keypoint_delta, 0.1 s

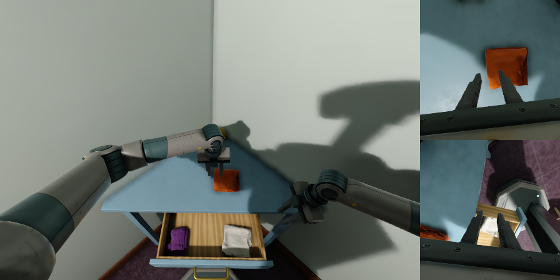R 285 725 239, -24 97 -1, 7 0 -100, 35. L 23 725 434, 6 100 3, 100 -6 -2, 43. Base. Head 0 49. Camera 1597, 0 75 66, 100 0 0

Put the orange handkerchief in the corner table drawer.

R500500500 L501505500 B500500500
